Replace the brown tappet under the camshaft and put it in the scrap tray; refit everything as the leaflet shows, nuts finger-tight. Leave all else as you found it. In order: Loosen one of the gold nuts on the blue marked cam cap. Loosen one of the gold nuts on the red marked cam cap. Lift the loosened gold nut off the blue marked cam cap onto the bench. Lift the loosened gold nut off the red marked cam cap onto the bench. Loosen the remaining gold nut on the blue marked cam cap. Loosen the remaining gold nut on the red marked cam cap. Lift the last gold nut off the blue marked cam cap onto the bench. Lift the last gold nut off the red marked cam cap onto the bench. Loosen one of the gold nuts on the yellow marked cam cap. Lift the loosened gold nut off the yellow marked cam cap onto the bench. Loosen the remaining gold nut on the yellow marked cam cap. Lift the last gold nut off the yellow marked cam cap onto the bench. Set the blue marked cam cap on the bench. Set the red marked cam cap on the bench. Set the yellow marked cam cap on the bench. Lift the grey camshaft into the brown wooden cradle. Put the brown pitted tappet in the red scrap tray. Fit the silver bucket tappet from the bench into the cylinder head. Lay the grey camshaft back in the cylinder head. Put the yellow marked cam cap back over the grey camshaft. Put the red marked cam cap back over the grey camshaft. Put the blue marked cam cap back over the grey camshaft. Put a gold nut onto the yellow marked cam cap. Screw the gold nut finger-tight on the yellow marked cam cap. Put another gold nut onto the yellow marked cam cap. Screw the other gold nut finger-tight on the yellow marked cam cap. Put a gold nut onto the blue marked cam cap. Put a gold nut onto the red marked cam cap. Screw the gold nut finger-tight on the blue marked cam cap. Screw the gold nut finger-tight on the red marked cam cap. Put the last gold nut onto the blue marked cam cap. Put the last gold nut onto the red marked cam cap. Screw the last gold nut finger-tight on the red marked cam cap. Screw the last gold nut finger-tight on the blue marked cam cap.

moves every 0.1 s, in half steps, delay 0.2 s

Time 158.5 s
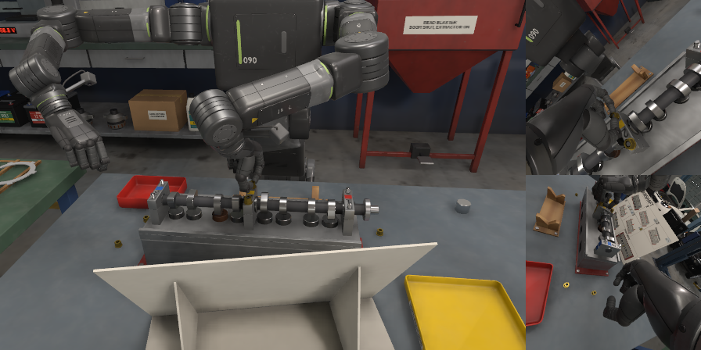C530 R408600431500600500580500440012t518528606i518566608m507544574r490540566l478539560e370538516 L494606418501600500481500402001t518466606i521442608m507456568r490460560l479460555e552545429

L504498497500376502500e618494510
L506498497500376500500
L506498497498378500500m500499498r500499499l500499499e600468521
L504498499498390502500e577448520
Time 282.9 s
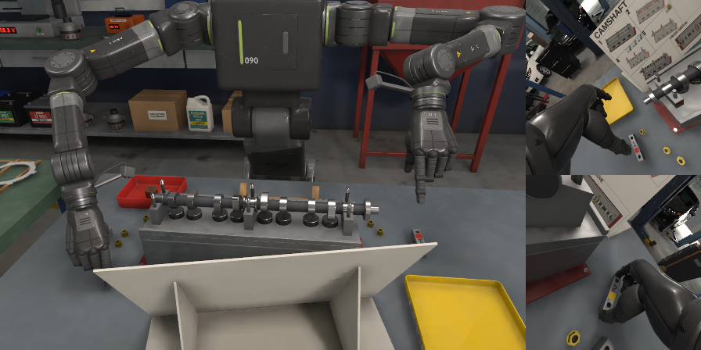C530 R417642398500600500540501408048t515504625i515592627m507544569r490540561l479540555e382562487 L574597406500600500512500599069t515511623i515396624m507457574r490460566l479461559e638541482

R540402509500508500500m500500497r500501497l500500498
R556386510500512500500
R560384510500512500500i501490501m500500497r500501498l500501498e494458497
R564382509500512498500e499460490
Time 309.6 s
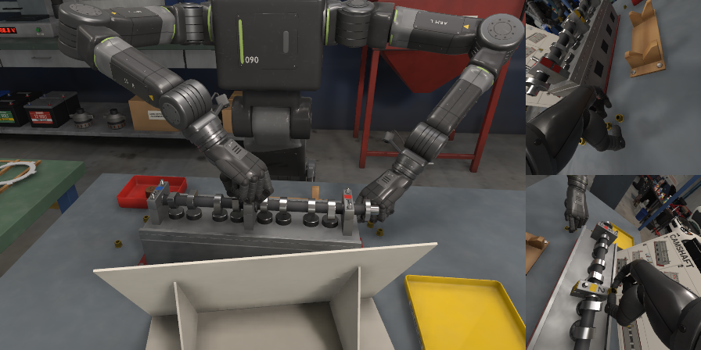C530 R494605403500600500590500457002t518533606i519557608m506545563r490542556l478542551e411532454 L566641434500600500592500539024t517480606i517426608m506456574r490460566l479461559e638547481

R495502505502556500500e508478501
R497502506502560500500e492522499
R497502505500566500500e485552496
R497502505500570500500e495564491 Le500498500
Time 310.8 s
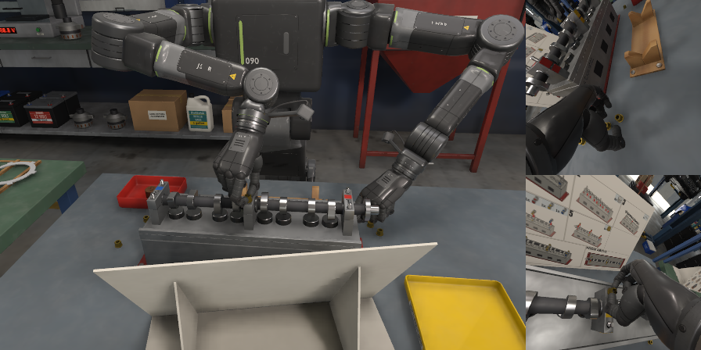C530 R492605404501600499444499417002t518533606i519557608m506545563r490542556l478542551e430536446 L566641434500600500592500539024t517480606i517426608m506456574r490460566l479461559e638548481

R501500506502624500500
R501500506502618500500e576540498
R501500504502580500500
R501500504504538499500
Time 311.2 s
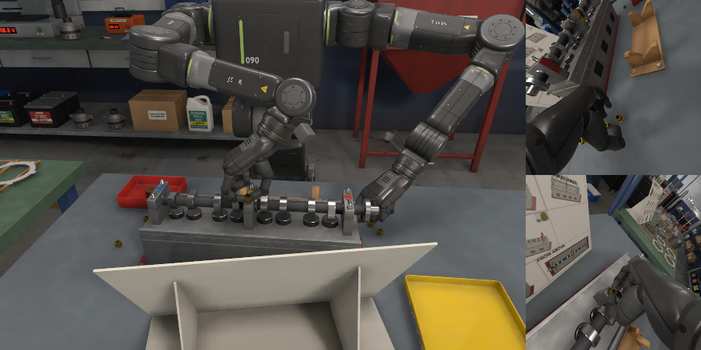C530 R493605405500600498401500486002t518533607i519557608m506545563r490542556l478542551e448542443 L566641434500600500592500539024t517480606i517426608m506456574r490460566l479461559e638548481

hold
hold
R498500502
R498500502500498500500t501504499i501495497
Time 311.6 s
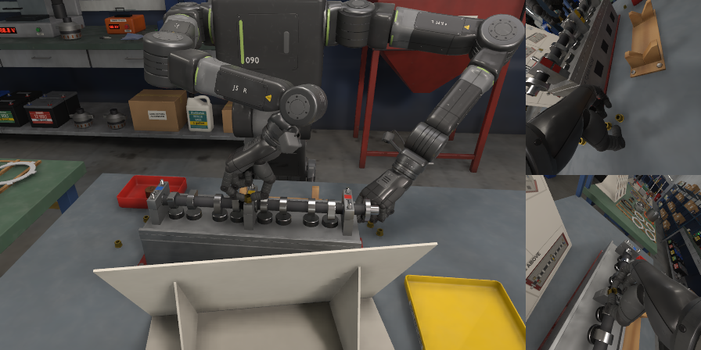C530 R493605405500600499401500513002t518533607i519557608m506545563r490542556l478542551e454545443 L566641434500600500592500539024t517480606i517426608m506456574r490460566l479461559e638548481

R498500502500496500500t500501500i500499500
R498500500500484500500t500499500i500501500
R498500500500464500500t500498500i500502500e484482500
R496500501500436500500t500497500i500502500e467488498
R496498501500408500500t500497501i500503500
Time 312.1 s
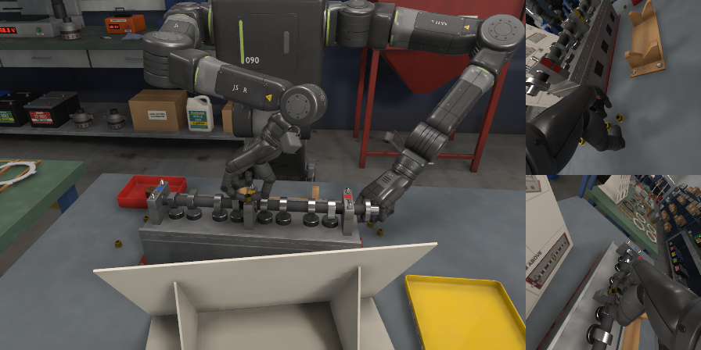C530 R493605405500600500400500508003t518533607i519558609m506545563r490542556l478542551e454544443 L566641434500600500592500539024t517480606i517426608m506456574r490460566l479461559e638548481

R496498501502390500500t500496499i499506499m500499504r500498502l500499501
R496496501500382500500t499498499m500498507r500498506l501498505
R496498501500378498500t500500499i499503499m500498508l500499503
R498498500500378498500m500500506l501498506e404474523
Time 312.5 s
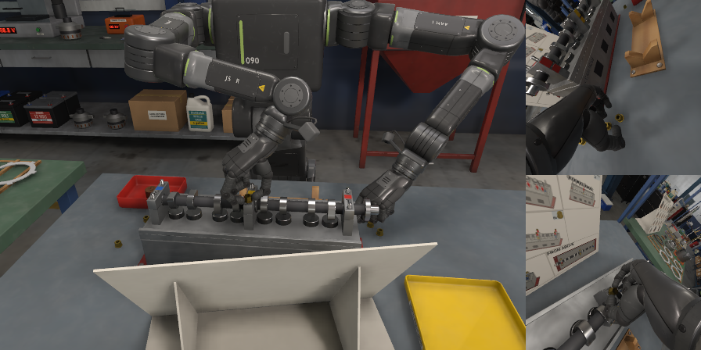C530 R493606405500600500412500453009t518529607i519561608m506545563r490542556l478542551e443541443 L566641434500600500592500539024t517480606i517426608m506456574r490460566l479461559e638548481

R498496498500380500500t500502500m500501504r500500502
R500496498500378500500m500501503r500500502e408482535
R498498498500382498500r500500502l500500502e414484538
R498498500500392498500r500500502
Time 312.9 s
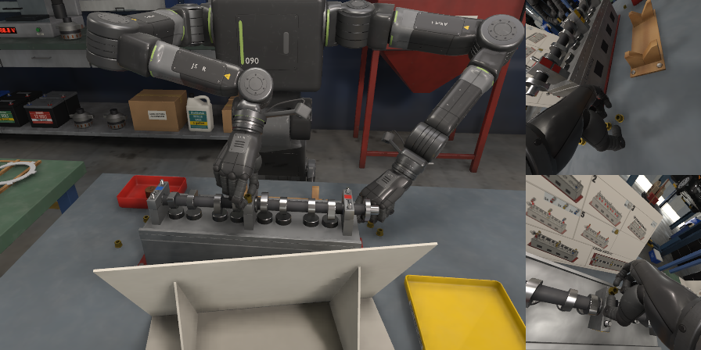C530 R493606404500600500475500403010t518529606i518565608m506543572r490540562l479539557e425536447 L566641434500600500592500539024t517480606i517426608m506456574r490460566l479461559e638548481

R500496500502402498500r500500502
R500498498502414498500r500500502e476484515 Le500500500
R499496496499428496500
R499496496500436498500
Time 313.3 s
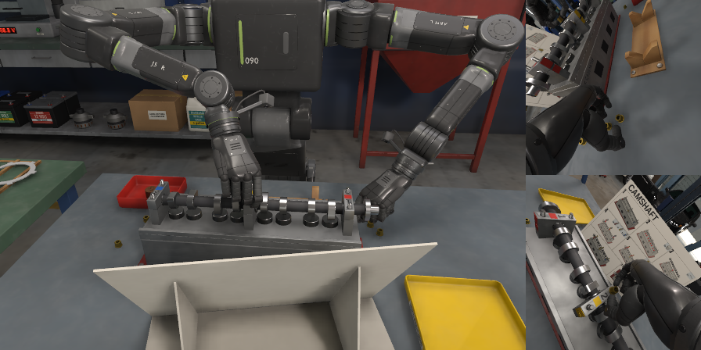C530 R493606404499600500549501413009t518530606i518565608m506544574r490540564l479539559e411533454 L566641434500600500592500539024t517480606i517426608m506456574r490460566l479461559e638548481

R499498496500438498500
R500498498500434498500e494566499
R500498500500430498500
R498498502500428500500
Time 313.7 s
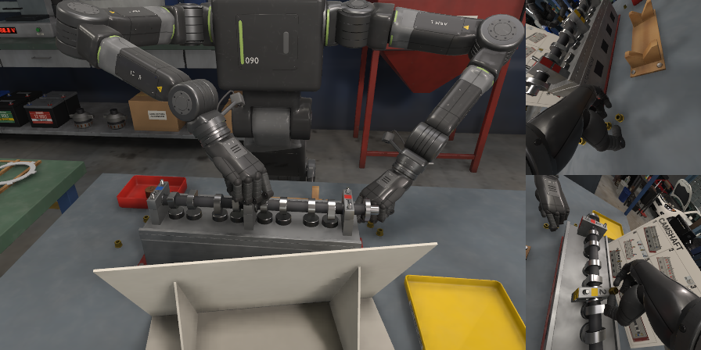C530 R493606404499600500583501445009t518530606i518565608m506544574r490540566l479539559e410533455 L566641434500600500592500539024t517480606i517426608m506456574r490460566l479461559e638548481

R500496502500418500500
R503498504500406500500
R503498504500392498500
R503498504498384500500
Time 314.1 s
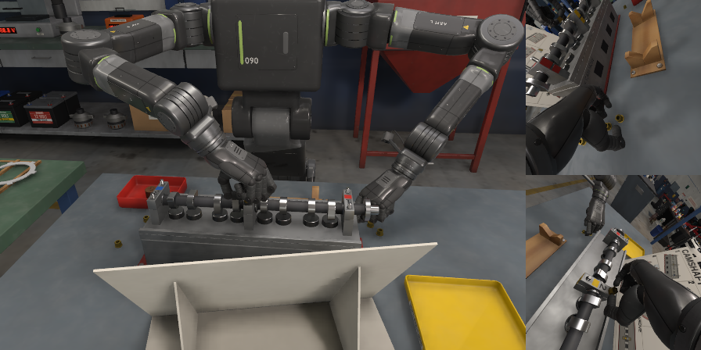C530 R493605403499600501600501491009t518530606i518565608m506544574r490540566l479539559e412546453 L566641434500600500592500539024t517480606i517426608m506456574r490460566l479461559e638548481

R501498504498380500500e626498461
R501498506500378500500
R499498504500378502500
R499498506498378502500
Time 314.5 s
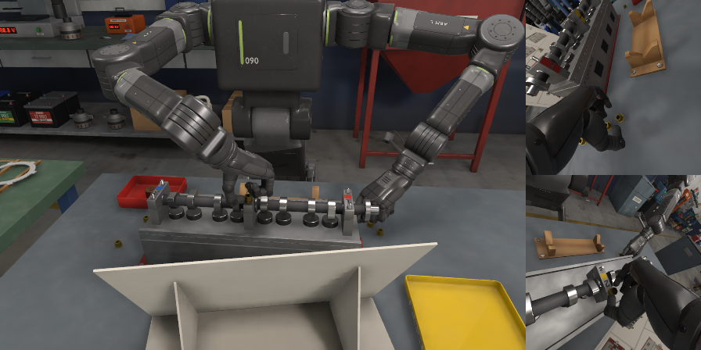C530 R494606404500600500578500562009t518530606i518565608m506544574r490540566l479539559e431551446 L566641434500600500592500539024t517480606i517426608m506456574r490460566l479461559e638548481

R497496505498378502500e632480502
R495496505496380503500e600466504
R494496503497398505500
R492496503499440504500
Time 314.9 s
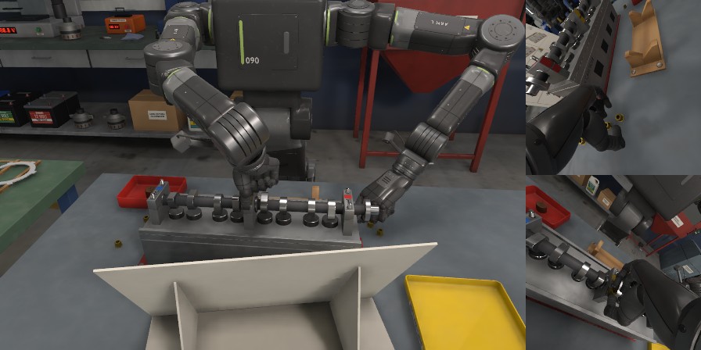C530 R495606405502600501507499600009t518530606i518565608m506544574r490540566l479539559e458548444 L566641434500600500592500539024t517480606i517426608m506456574r490460566l479461559e638548481

hold
hold
R498498500
hold
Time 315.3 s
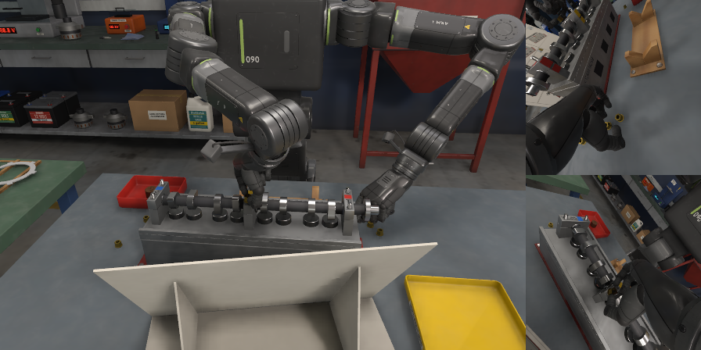C530 R494606405500600501461499592009t518530606i518565608m506544574r490540566l479539559e465545444 L566641434500600500592500539024t517480606i517426608m506456574r490460566l479461559e638547481

hold
Rt500501500i500499500
Rt500505500i500495500
hold
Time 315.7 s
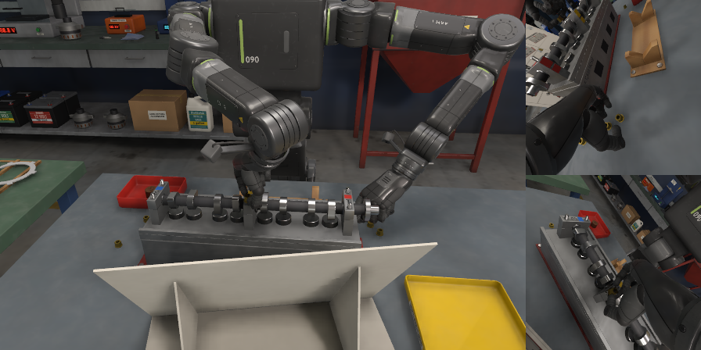C530 R494606405500600501461499592009t518530606i518565608m506544574r490540566l479539559e466545445 L566641434500600500592500539024t517480606i517426608m506456574r490460566l479461559e638547481

Ri501495500
Rt500497500i501495500
Ri501495500
Rt500499500i500499500
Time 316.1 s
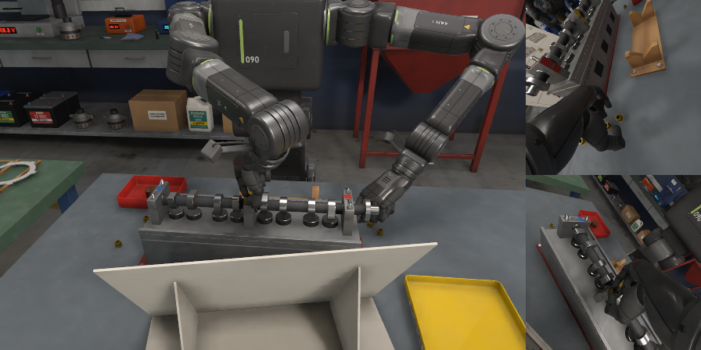C530 R494606405500600501461499592003t518534607i518560608m506544574r490540566l479539559e466545445 L566641434500600500592500539024t517480606i517426608m506456574r490460566l479461559e638547481

Rt500503499i500498498m500500499r500500499l500500499
Rt501507497i501495496m500500497r500500497l501500497
Rt501507496i501494496
Rt500507497i501492496m500500497r500500497
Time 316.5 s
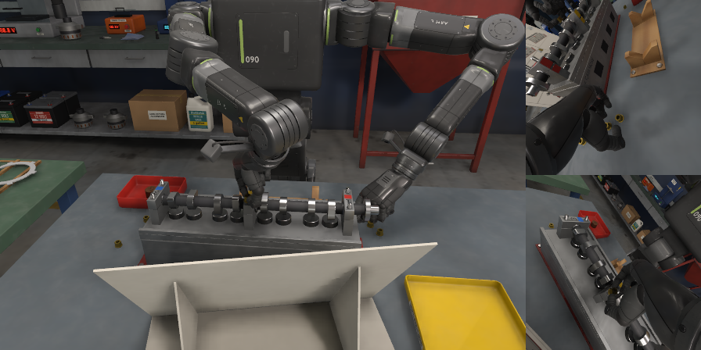C530 R494606405500600501462499592003t518532606i519558608m506544573r490540565l479539559e466545445 L566641434500600500592500539024t517480606i517426608m506456574r490460566l479461559e638547481

R498496502498520500500m500500497r500500497l501500498
R498496502498546500500m500500497l500500498
R500498500500578500500m500500497r500500497l500500498
R500498500500602498500t501507497m500500497r500500497l500500498e430506491
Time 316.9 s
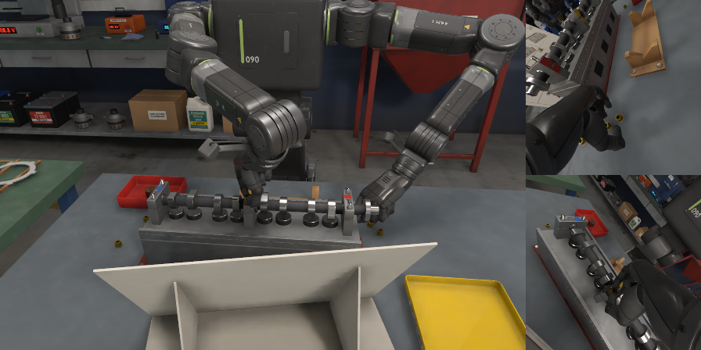C530 R494605405499600500469500595002t518534606i518558608m506544569r490540561l479539556e465545444 L566641434500600500592500539024t517480606i517426608m506456574r490460566l479461559e638547481

R498498498500616498500
R498498498500622498500m500500497r500501498l500501498
R496498499500624500500e359500513
R496498499500624500500
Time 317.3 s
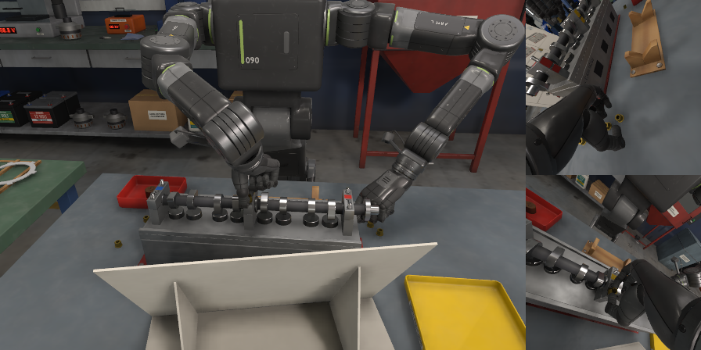C530 R494606404499600500537500593002t518534606i518558608m507544566r491540559l479539553e452546443 L566641434500600500592500539024t517480606i517426608m506456574r490460566l479461559e638548481

R496498499500624498500m500501498r499501499l500501499e364484537
R494498499498622498500
R494498501498612498500e404460539
R494498501498598498500t500507497r500501499l500501499
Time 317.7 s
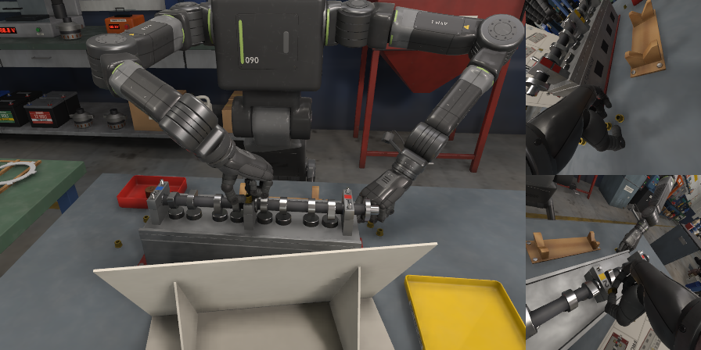C530 R494606404499600501594501534002t518534606i518558608m507544563r490541557l478541552e426546447 L566641434500600500592500539024t517480606i517426608m506456574r490460566l479461559e638548481

R494498503498588498500
R496498503500574498500e486426512 Le500502500
R496498503500560498500
R496498503500554500500
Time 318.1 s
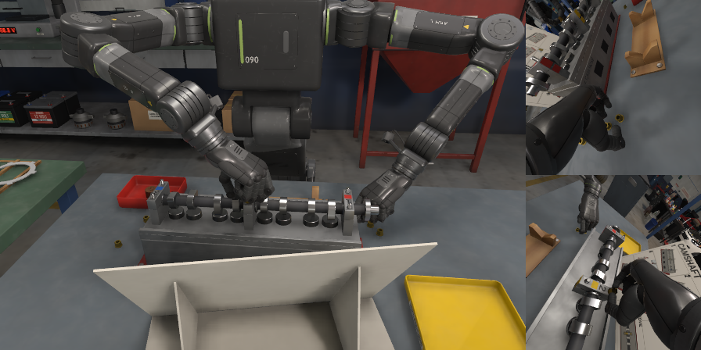C530 R494606403500600500595500469002t518534606i518558608m507545563r490542556l478542551e411536453 L566641434500600500592500539024t517480606i517426608m506456574r490460566l479461559e638548481

R494498503500552500500e526434500
R495500505500552500500e516466500
R497500505502558500500e498510498
R497500505500562500500e487546496
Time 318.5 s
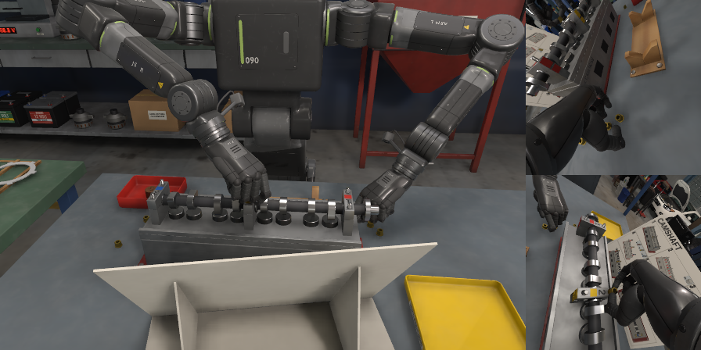C530 R493606403500600500577500437002t518534606i518558608m507545563r490542556l478542551e414522454 L566641434500600500592500539024t517480606i517426608m506456574r490460566l479461559e638548481

R497500505500566500500e485564494
R497500505500578500500
R497500505500598500500
R497500506500614500500
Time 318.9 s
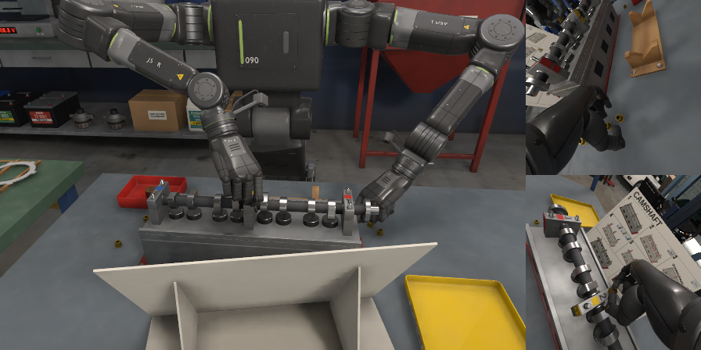C530 R493606404500600500544500410002t518534606i518558608m507545563r490542556l478542551e413527454 L566641434500600500592500539024t517480606i517426608m506456574r490460566l479461559e638548481

R497498506500624500500
R497498506502624502500e600524464
R499500506502624502500e609518469
R499500506502624502500e604514478
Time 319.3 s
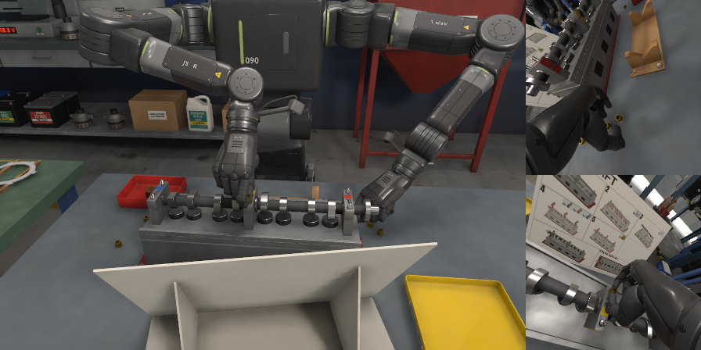C530 R493606404501600499470500405002t518534606i518558608m507545563r490542556l478542551e423534448 L566641434500600500592500539024t517480606i517426608m506456574r490460566l479461559e638548481

R499498506500624502500
R501498506502624502500
R501498506502624500500
R501498504502600500500
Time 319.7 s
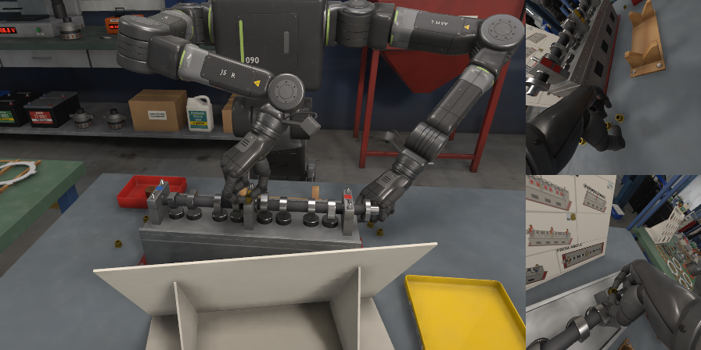C530 R493606405500600499409499458002t517534606i518557608m507545563r490542556l478542551e443537444 L566641434500600500592500539024t517480606i517426608m506456574r490460566l479461559e638548481

R501498504502554500500
hold
hold
R499498504
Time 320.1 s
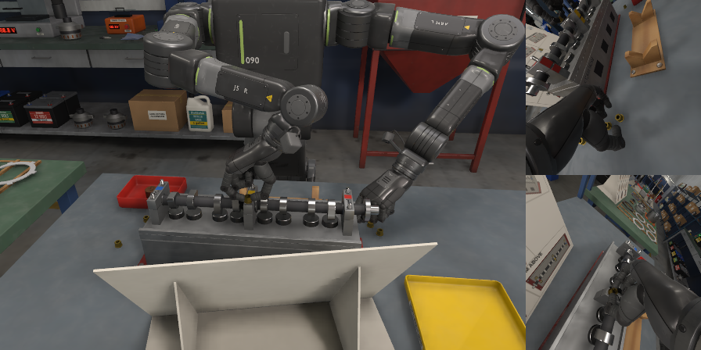C530 R493606405499600499401499512002t517534606i518558608m507545563r490542556l478542551e454545443 L566641434500600500592500539024t517480606i517426608m506456574r490460566l479461559e638548481

hold
hold
R499498504502498500500t500504498i501496498
R499498504502492500500t499500500i500499500e500490500
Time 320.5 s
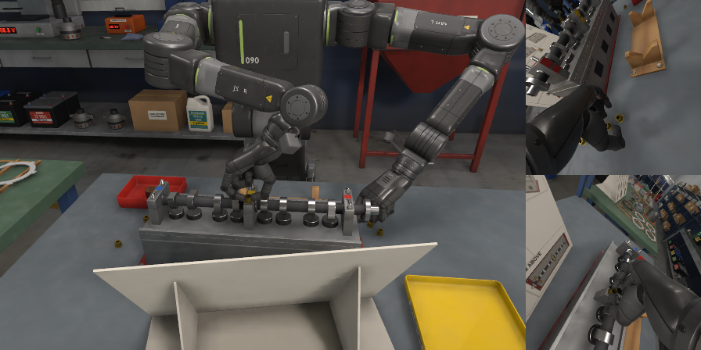C530 R493606405499600499401500512002t517534606i518558608m507545563r490542556l478542551e454545443 L566641434500600500592500539024t517480606i517426608m506456574r490460566l479461559e638548481

R496498503500472500500t500499500i500501500
R496500503500448500500t500498500i500502500
R496500503500418498500t500497500i500503499e446494501
R494498501500396498500t500497500i500503500
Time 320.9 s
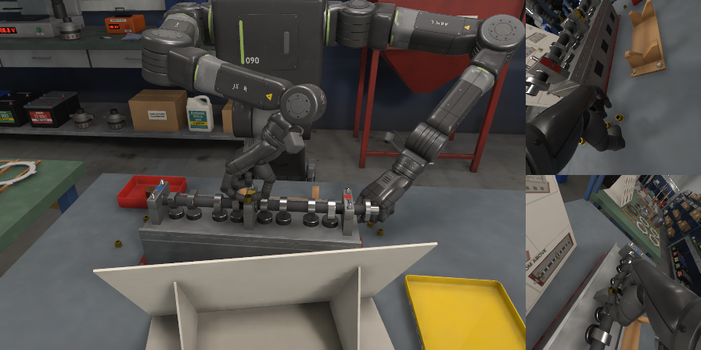C530 R493606405499600500400499500004t518533607i518558608m507545563r490542556l478542551e453543443 L566641434500600500592500539024t517480606i517426608m506456574r490460566l479461559e638548481

R494498499500384500500t499496500i499504500
R496496499500380500500t500498500i499504500m500499502r500499501l500499501
R498498500500378500500t500500499i499502500m500499505r500498503e406464521
R500498500500378498500t500501500i500501500m500498507r500499506l501498505
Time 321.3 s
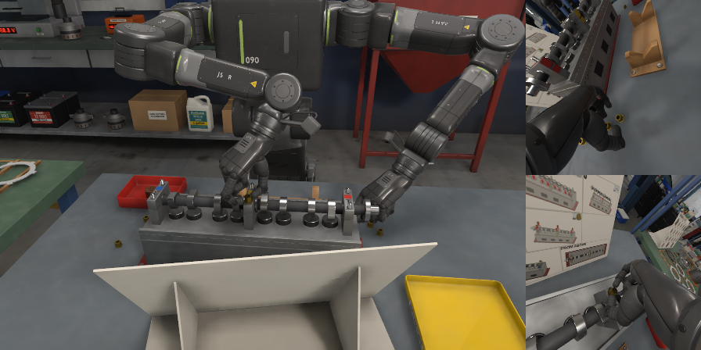C530 R493606404500600500424500435010t517529607i518563608m507545563r490542556l478542551e440540444 L566641434500600500592500539024t517480606i517426608m506456574r490460566l479461559e638548481

R500498500500378498500t500501500m500499507r500499505l501499503
R498498498500380498500m500500506l500500504e412488536
R498496498500388498500m500501504r500500502l500499504
R498496498500398498500m500501503r500500502l500499504e449480527
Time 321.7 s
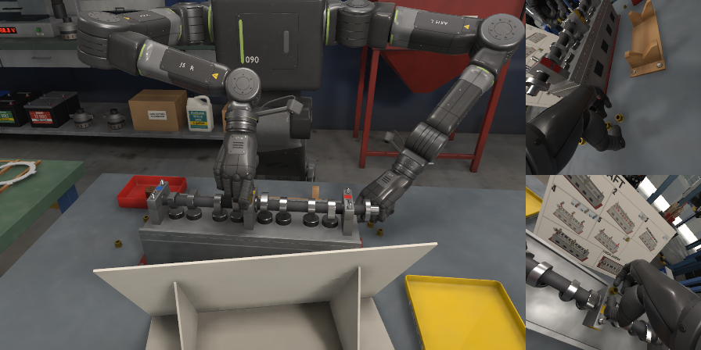C530 R493606404500600501498501400009t517529606i518564608m507543570r490540562l479540555e422535449 L566641434500600500592500539024t517480606i517426608m506456574r490460566l479461559e638547481

R500494498500410498500r500500502l501499503
R499496496500424498500r500500502
R499498496500432498500r500500502
R499498496500436498500
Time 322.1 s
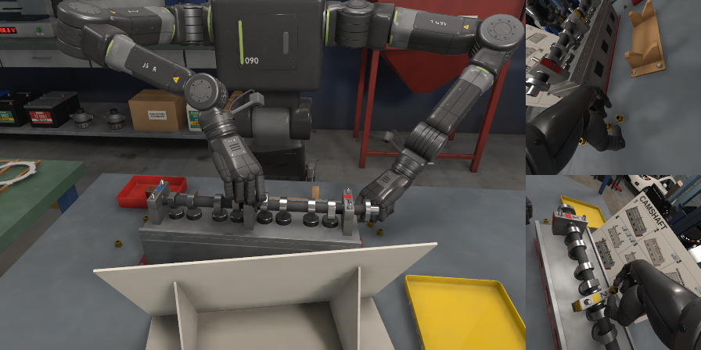C530 R493606404499600500562501421010t517529606i518564608m507544574r490540564l479539559e411532454 L566641434500600500592500539024t517480606i517426608m506456574r490460566l479461559e638548481

R500498498500436498500e496546499
R500498500500432498500e496580499
R500498502500428498500e506592497
R501500504500420500500
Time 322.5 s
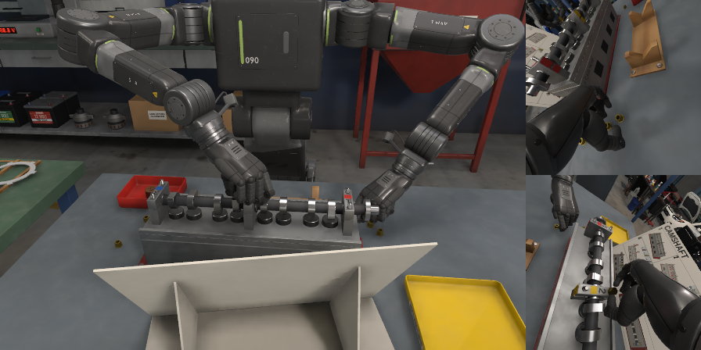C530 R493606403500600500589501455010t517530606i518564608m507544574r490540566l479539559e409535455 L566641434500600500592500539024t517480606i517426608m506456574r490460566l479461559e638548481

R502496502500406500500
R503498504500394500500
R503500504500386500500
R501498504498380500500
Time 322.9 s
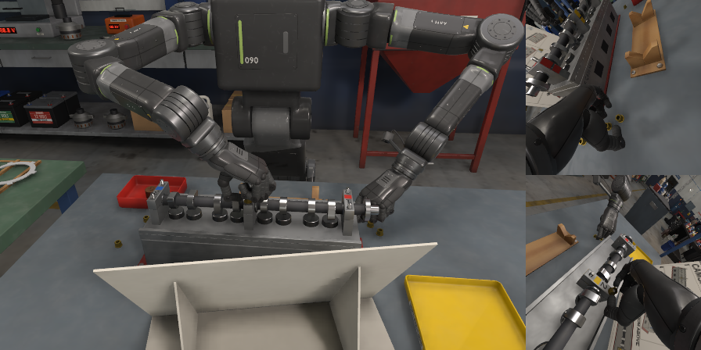C530 R494606404500600501599500511010t517530606i518564608m507544574r490540566l479539559e414549452 L566641434500600500592500539024t517480606i517426608m506456574r490460566l479461559e638548481

R501498504498378500500e638490463
R499498506500378500500
R499498506498378502500
R497496506498378502500
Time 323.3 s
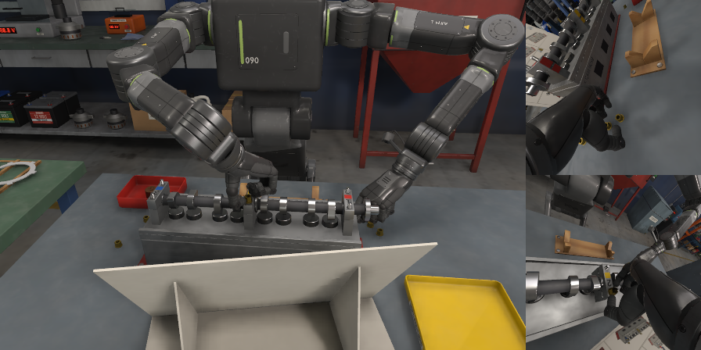C530 R494606404501600500560499580010t517530606i518564608m507544574r490540566l479539559e436552445 L566641434500600500592500539024t517480606i517426608m506456574r490460566l479461559e638548481

R497496505497380505500e611466503
R494496503499390504500e582458507
R492496501499426504500
hold
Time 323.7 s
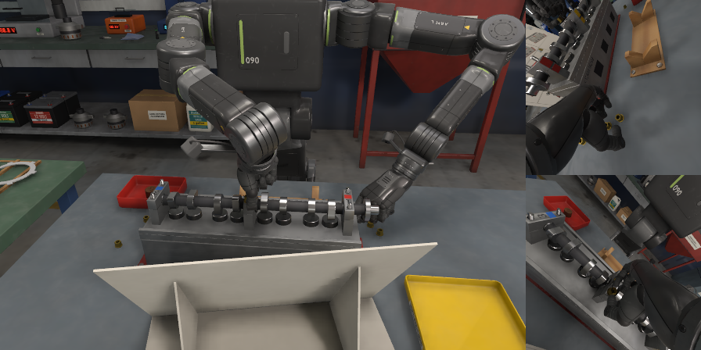C530 R495606405501600501483500599010t517530606i518564608m507544574r490540566l479539559e461548444 L566641434500600500592500539024t517480606i517426608m506456574r490460566l479461559e638548481

hold
R496498501498500500500
hold
hold
